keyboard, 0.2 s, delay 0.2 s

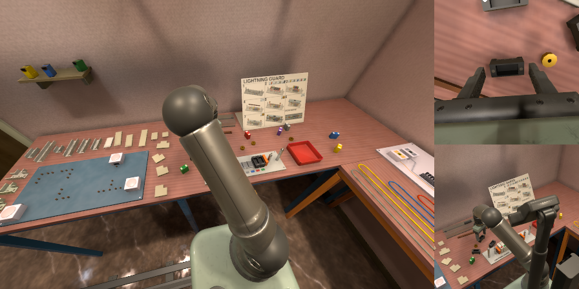R -35 590 545, 0 100 -1, -82 0 -58, 71. Base. Head -12 49. Camera 631, 0 75 66, 100 0 0

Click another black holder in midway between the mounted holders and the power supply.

> f2
